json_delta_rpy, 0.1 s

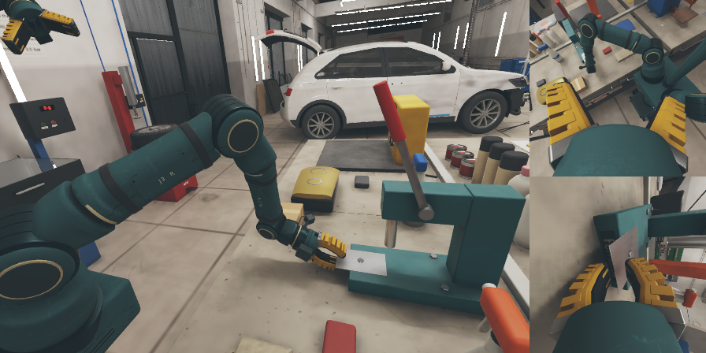R 450 -598 924, 0 -90 -43, 0 -43 90, 24. L 354 43 1516, -28 -72 -63, -80 54 -26, 87. Camera -116 -640 1405, 86 34 -39, 32 -94 -10

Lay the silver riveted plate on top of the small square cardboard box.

{"right": {"position": {"x": 0.1, "y": -1.9, "z": -0.3}, "grip": 0.00}}
